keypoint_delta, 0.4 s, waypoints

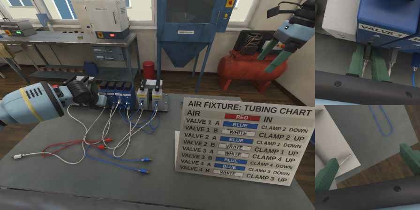R 408 179 419, -16 98 7, 39 0 92, 110. L -305 455 469, 5 86 51, 100 0 -9, 15. Base. Head 5 44. Camera 1370, 0 69 72, 100 0 0

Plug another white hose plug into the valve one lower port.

R500501502500500500500500500 L502502516485498503513498501 B500500500 E501500
